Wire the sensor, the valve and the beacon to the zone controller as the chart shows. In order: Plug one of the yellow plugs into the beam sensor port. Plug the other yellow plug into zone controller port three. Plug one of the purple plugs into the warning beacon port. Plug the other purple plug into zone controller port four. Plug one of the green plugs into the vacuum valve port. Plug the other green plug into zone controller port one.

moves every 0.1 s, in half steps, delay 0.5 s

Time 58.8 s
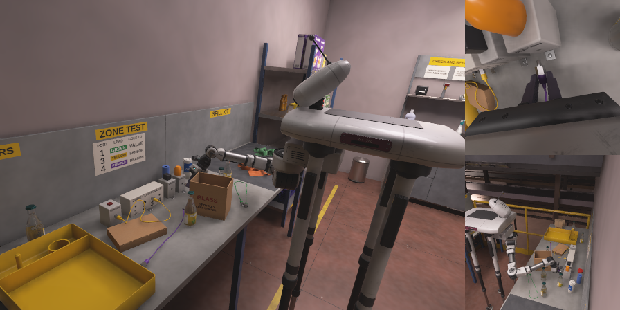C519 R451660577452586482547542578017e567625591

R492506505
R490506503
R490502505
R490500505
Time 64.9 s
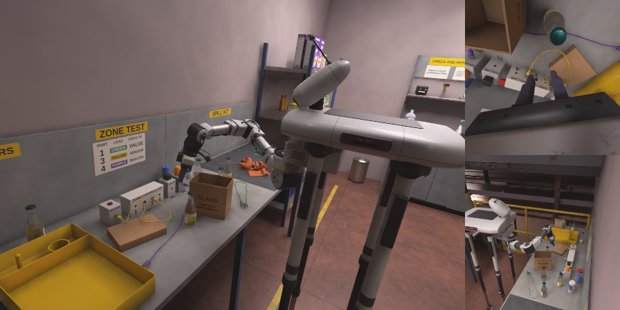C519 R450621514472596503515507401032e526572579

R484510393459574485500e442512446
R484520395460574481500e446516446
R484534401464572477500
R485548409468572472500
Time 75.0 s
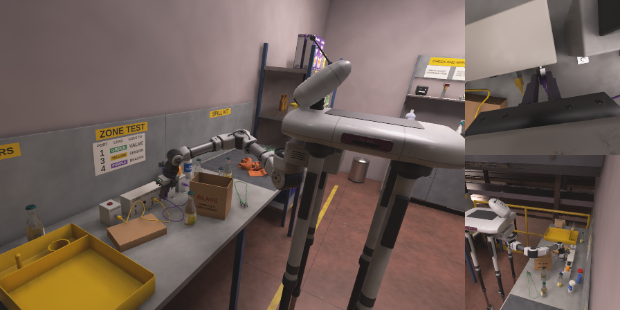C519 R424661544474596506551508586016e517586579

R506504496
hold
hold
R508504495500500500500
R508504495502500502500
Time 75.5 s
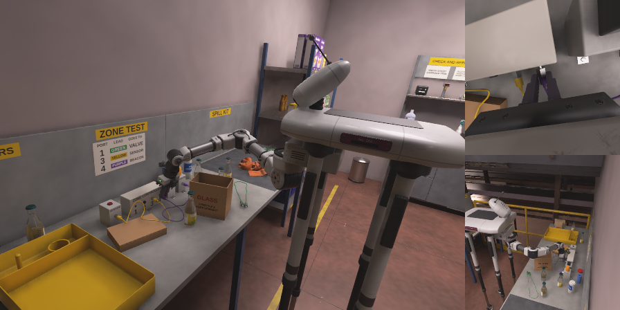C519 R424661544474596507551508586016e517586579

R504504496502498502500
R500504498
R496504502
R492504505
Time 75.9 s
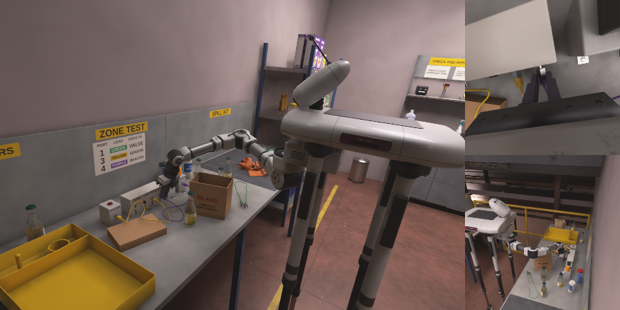C519 R424661544473596507551508586016e518586579

R488504507
R485504509
R481504511
R477504514
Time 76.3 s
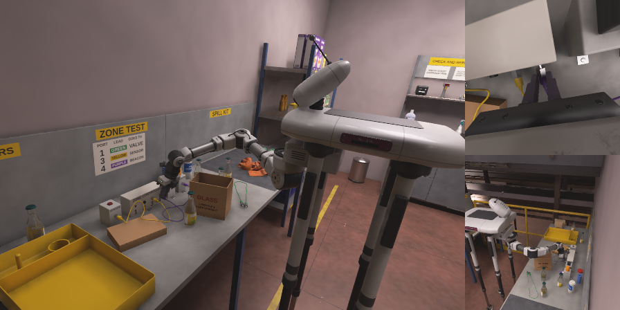C519 R424661544471595508551508586016e518586579

R471504516
R469504516
R469504516
R469502516
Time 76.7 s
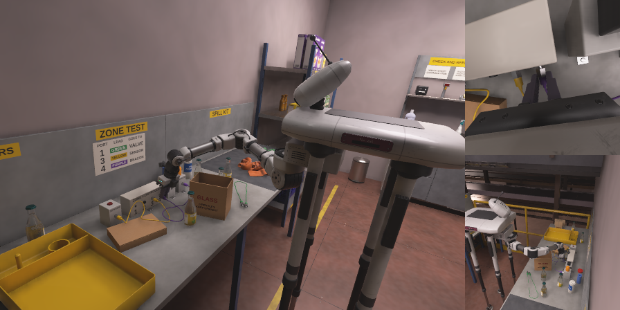C519 R424661544473596507550507586016e517586579

R467502519
hold
R473502516503500510500
R475502514
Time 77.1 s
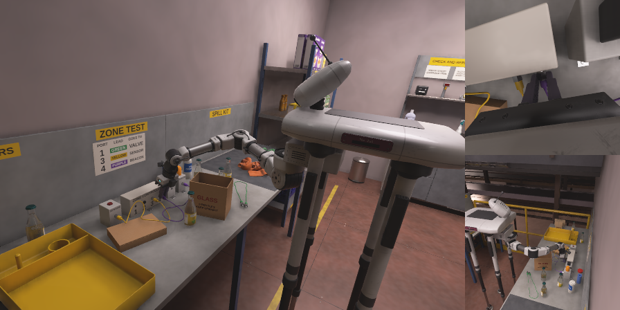C519 R422661545475596507551507586016e516587578

hold
hold
hold
R475504514505498514500
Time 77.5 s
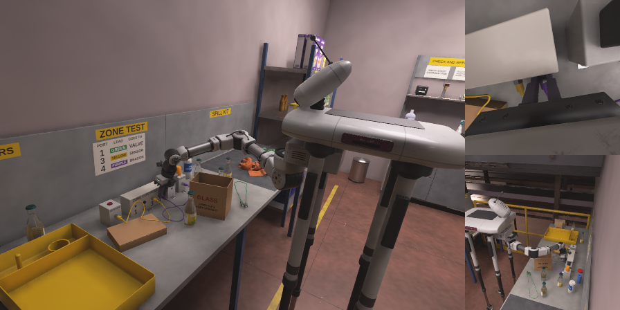C519 R422661545476597507551507586016e515587577

R473504514507498516500
R469504516
R465504519
R461504521
R460504523503500512500
R461504521
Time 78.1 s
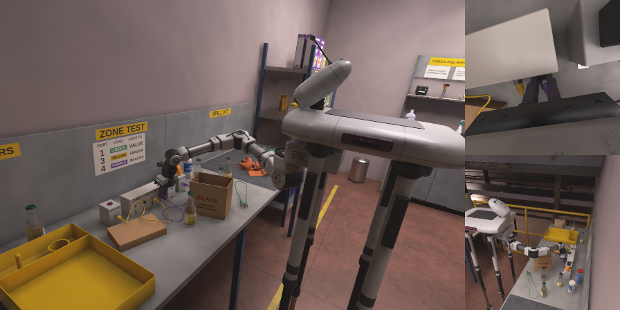C519 R421662545474596508551507586016e515587578

R458504523
R452504526
R450504528
R494508502500500500500
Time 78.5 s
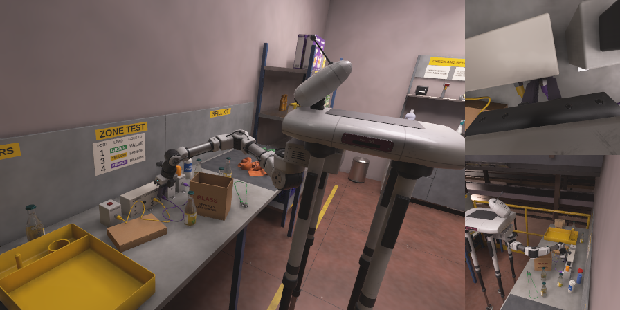C519 R421662546474596508551506586016e515587577

hold
hold
hold
hold
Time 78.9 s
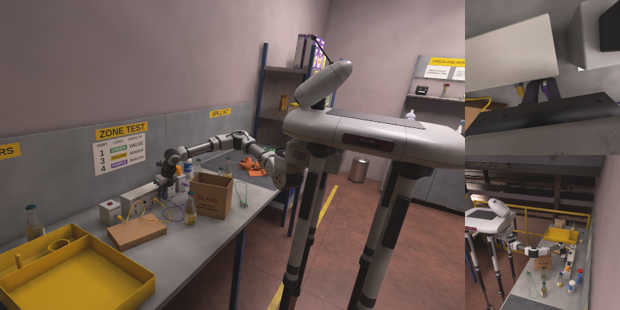C519 R421662546475597507551507586016e514587577

R492508505500500498500
R492504503493500490500
R492502505491500485500
R488502505
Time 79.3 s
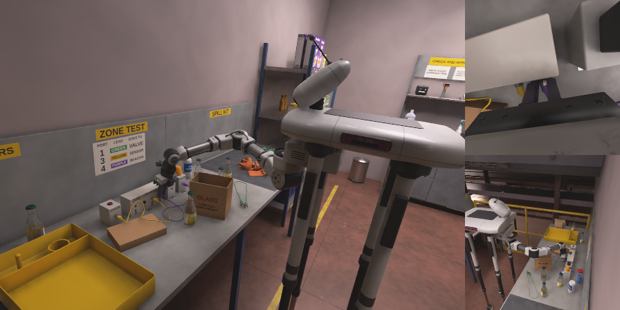C519 R421662546476597507551507586016e514587577

R485504509
R481504511
R477504514
R473504516
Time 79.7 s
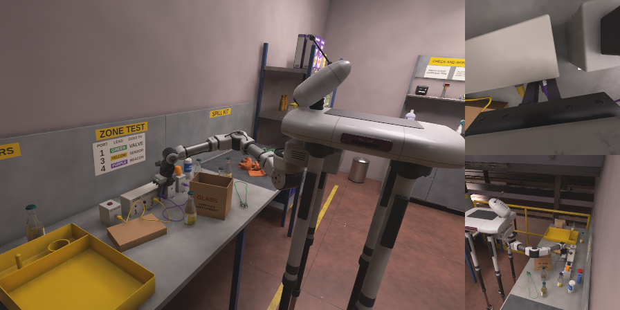C519 R421661546481598504551507586016e513588577

R469504518
hold
R471504516
R473504516
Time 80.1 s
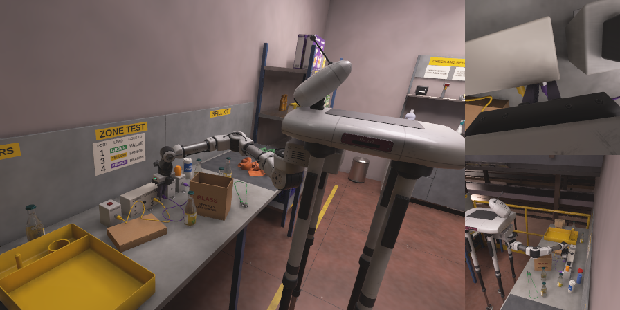C519 R420661546486599502551506586016e511589575

hold
hold
R473506516505500512500
R473508518507496516500
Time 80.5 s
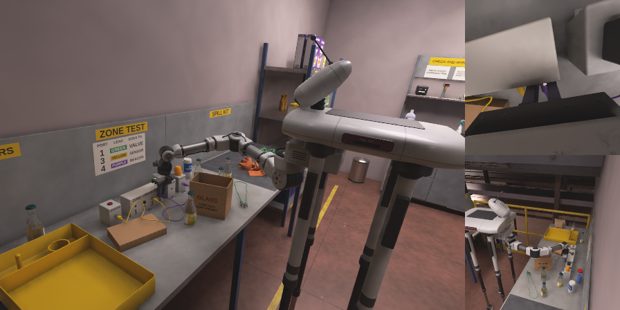C519 R420661546488599500551506586016e510589575

R471508520509492519500
R468508523
R464508523
R460508525
R454508528
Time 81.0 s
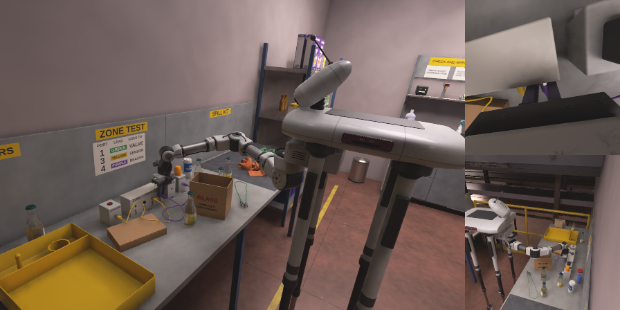C519 R420661546487599501551506586016e511589575

R450508532
R494508502500500500500
hold
hold
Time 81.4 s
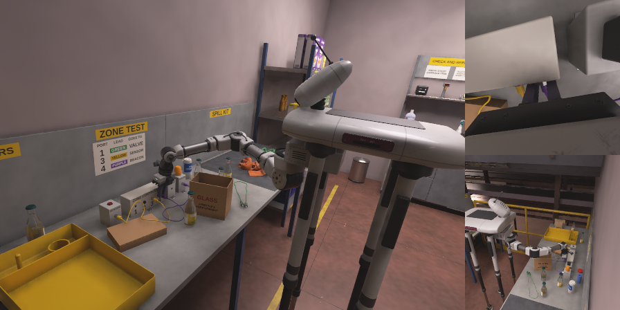C519 R421661546484599502549506587016e512589575

hold
hold
R492508503500502502500
R490508501500512502500
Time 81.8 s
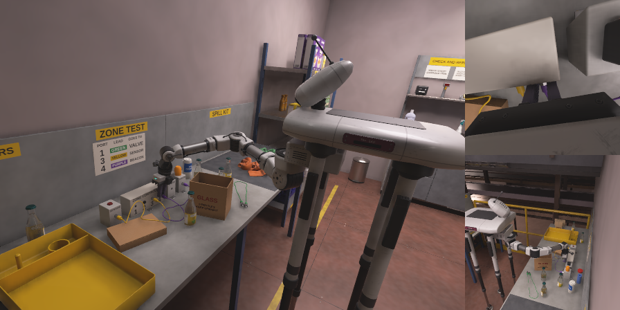C519 R421661546486599501549506587016e511589575

R488508499500516502500
R486508501
R482508505500506502500
R477508508
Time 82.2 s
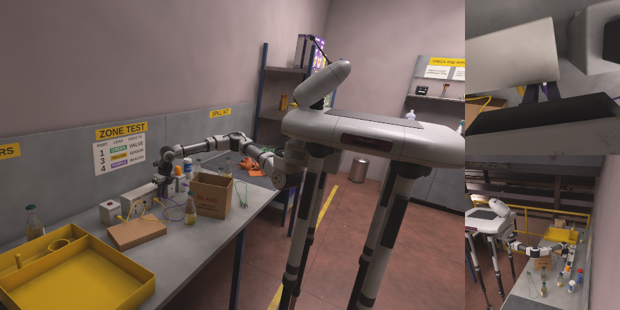C519 R421661546486599502550506587016e511589575

R473508510
R469510512
R465510515
R467510515
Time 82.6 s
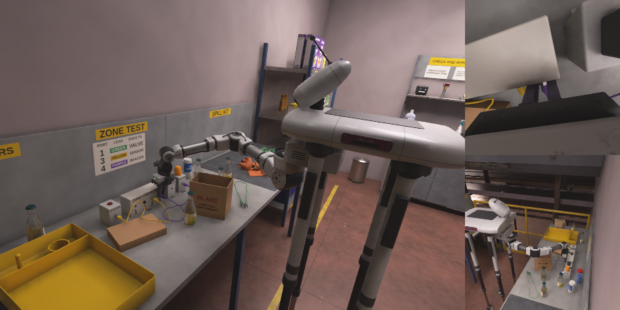C519 R421661546487599503555505583016e511588575

R494508502500500500500
hold
R494508500
hold
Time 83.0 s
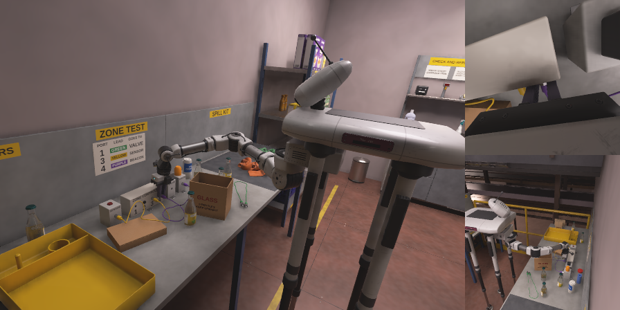C519 R420661546490599502556505583016e509589574

hold
hold
R498502500500500500500
hold
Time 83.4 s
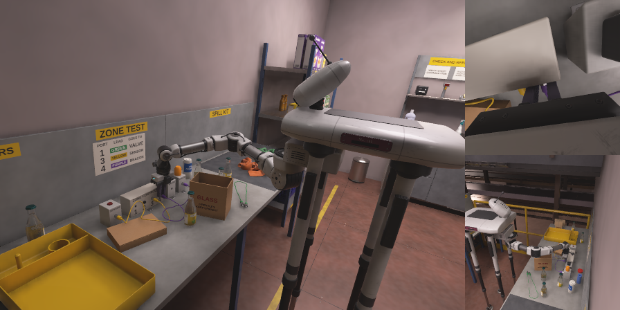C519 R420661546491600501555504583016e509589574

hold
hold
hold
R500500500
hold
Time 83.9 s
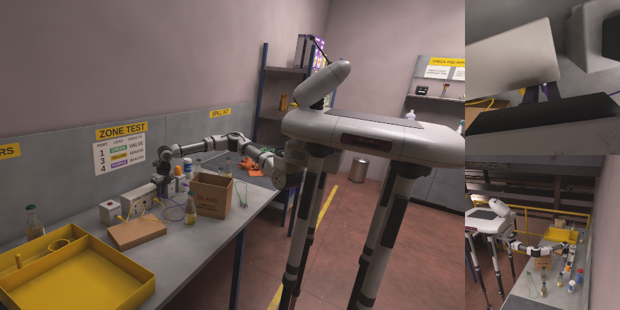C519 R420661546491600501555504583016e509589574

hold
hold
R500500500500500500510
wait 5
R500502500
R500508498504500506500
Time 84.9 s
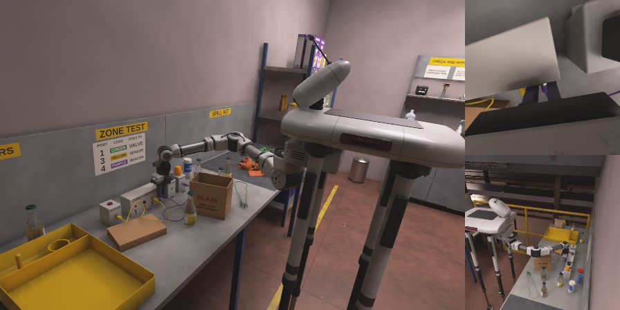C519 R421661546491600501555504583016e509589574

R504512496509498509500
R512512493515496515500
R515508491517496517500
R515506491513496515500
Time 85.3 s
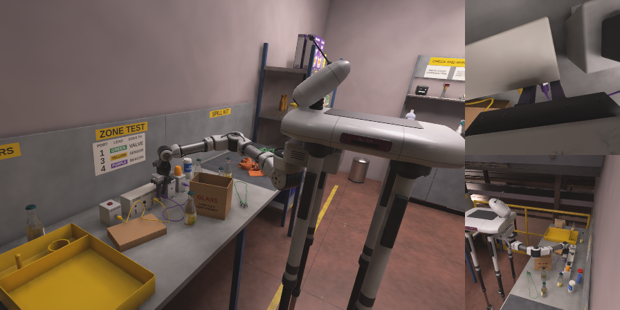C519 R421661546491600501555504583025e509589574

R510504493507496508500
R506502498
R502500498500500500500
hold
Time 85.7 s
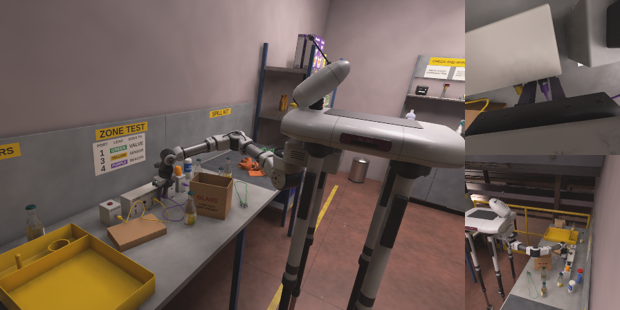C519 R422663545485599507554502584026e511587575

hold
hold
R502500500500500500494
R504498500500500500474
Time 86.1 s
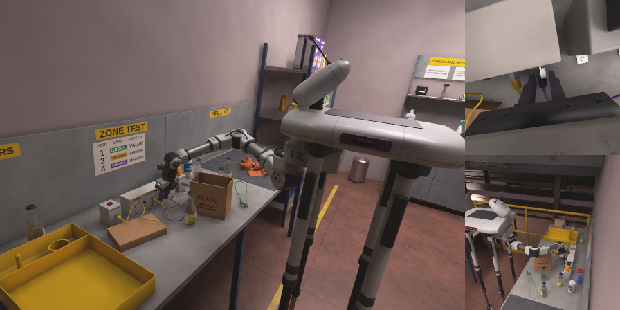C519 R424664543478597513552500586026e514585576

hold
hold
hold
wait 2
R500500502
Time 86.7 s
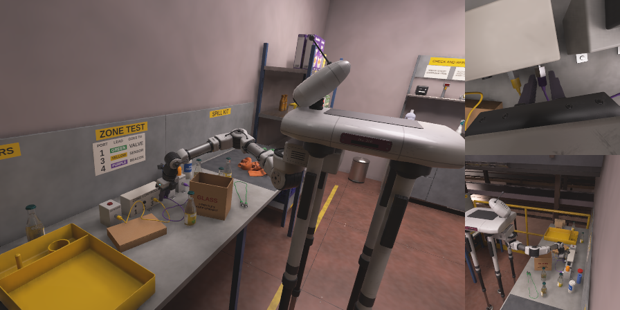C519 R425664543478597513552500585018e514585576

R498500502
R494500504
R492500505
R490500507
R489500509
R487500509
R485500509
R483500511
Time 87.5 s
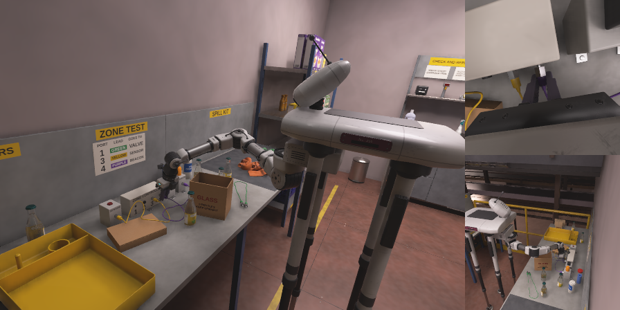C519 R425664543478597513552500586015e514585576

R481502513502498504500
hold
R488502507
R492500505
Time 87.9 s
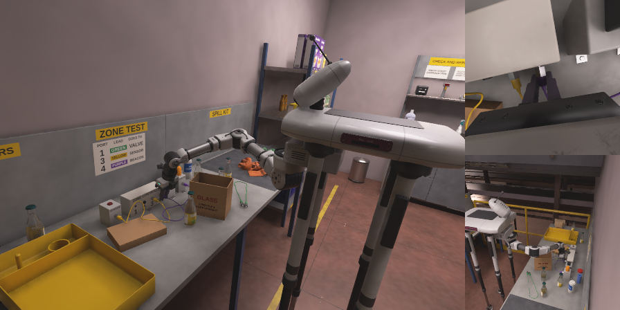C519 R424663544479597512552500585015e513585576

hold
hold
R494500502
R496500502
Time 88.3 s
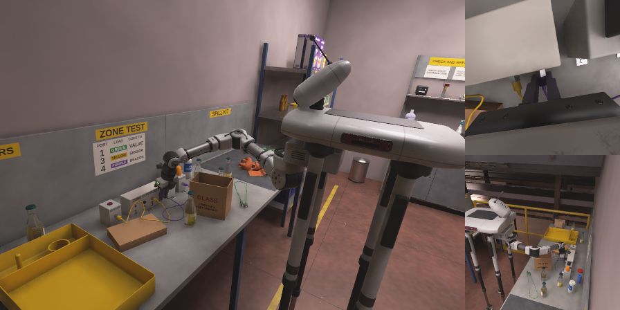C519 R423663544479597512551500586016e513585576

hold
hold
hold
R500500500
R504500498500502502516
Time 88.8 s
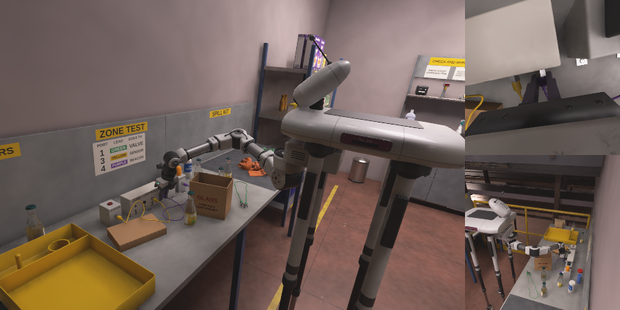C519 R423663544479597513551500586015e513585576

hold
hold
hold
hold
hold
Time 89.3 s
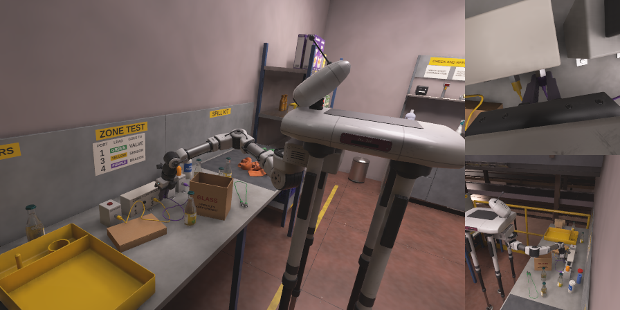C519 R423664544478597513551500586015e513585576

R500500500
R504490498
R508474495
R513442491498506500500
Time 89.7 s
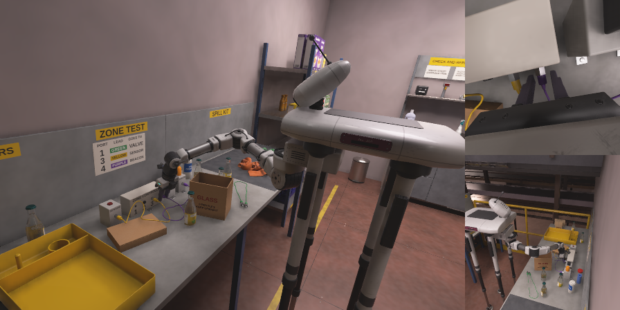C519 R424663544477597513552501586031e514585576

R521412488496516500500
R529398488490538501500
R533400489484558503500e529466506
R538410493481574507500e537482515
R544422499477582512500e544498523
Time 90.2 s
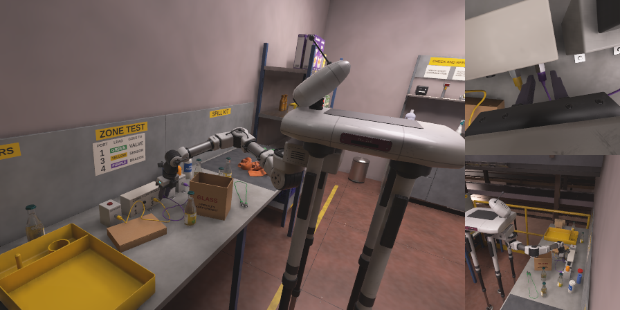C519 R425660543477597513552501585031e515583576

R551432506477584516500e554502528
R559440512477584518500e566490527
R567452517477584518500e574490526
R574462520479586516500e574508528
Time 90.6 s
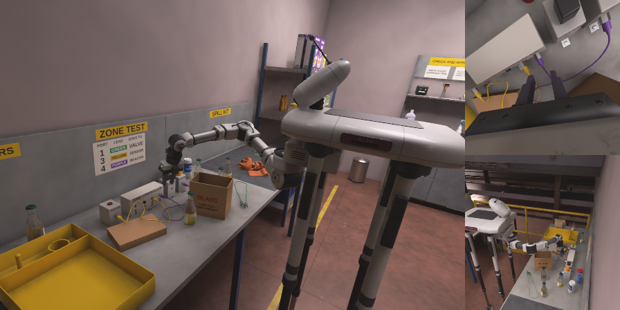C519 R431639541479597512576508564031e520574577

R578474524479586512500e576508524
R582484528479584508500
R584490530478584506500
R584496530478586506500
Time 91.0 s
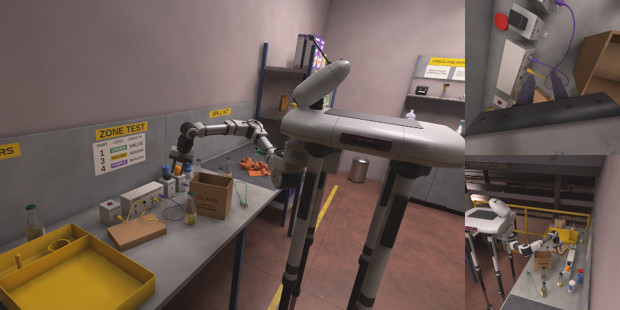C519 R441626542476596510596523515031e531573582

R585500532480586505500
R585500532483586507500
R585502532483586507500
R585504532483584507500e589500489
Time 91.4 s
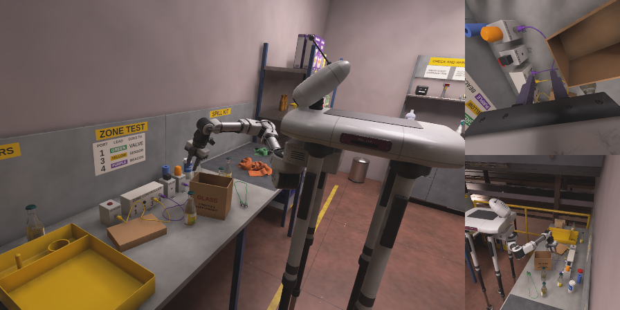C519 R457620547473596512583529453031e548572587

R584510530482584503500e578528498
R584518528484586497500e566524495
R582530526483586489500
R580538522485584481500
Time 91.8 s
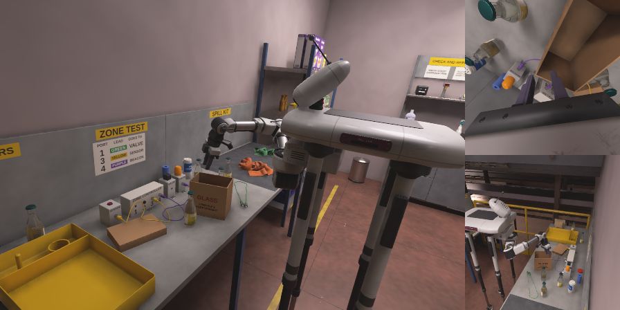C519 R478620554477596514530521407031e568570587

R573548517484584475500
R569554513488582471500e505484492
R561564509492582469500e493512509
R555572506498580470500e487520513
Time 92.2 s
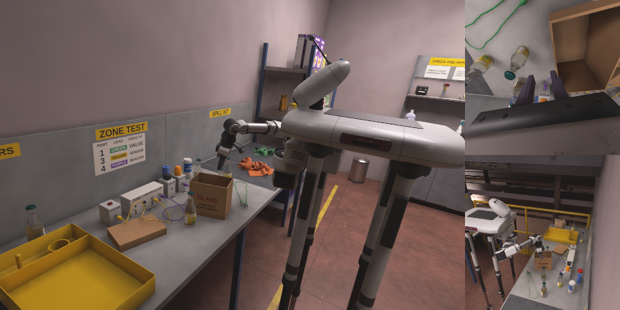C519 R496622560485598514469509405031e585573586

R546588503502568478500e491518509
R540598501507552485500e499522508
R530590500505530492500e501528510
R522572500
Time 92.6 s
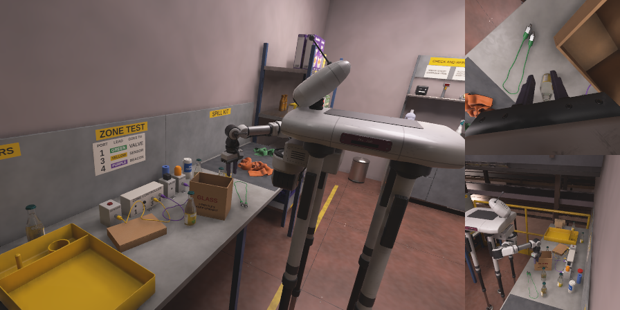C519 R511633563510599506422511439031e591570583

R512546501
R506524500
R502508500
hold
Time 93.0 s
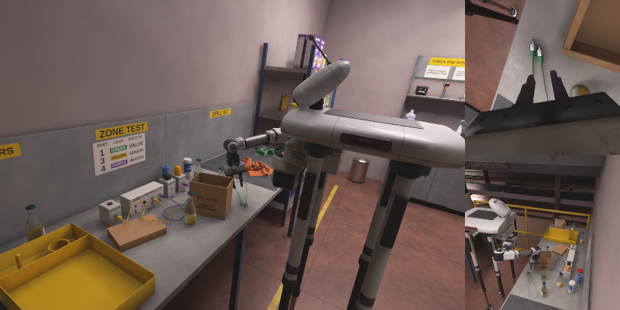C519 R521652563526597499406525479031e590574585

R500500500
hold
hold
R500500500500502500488
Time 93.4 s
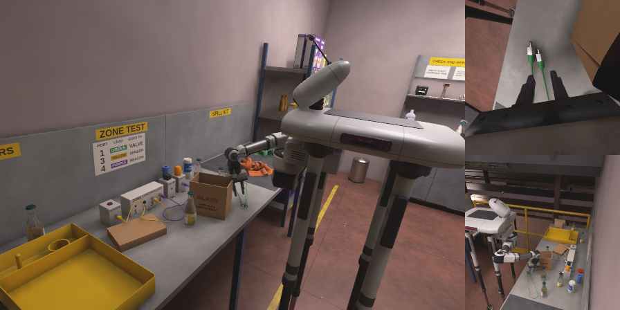C519 R523660563527596498405526481031e590579586

hold
R500500500500500500500
hold
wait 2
R502504498500502502500
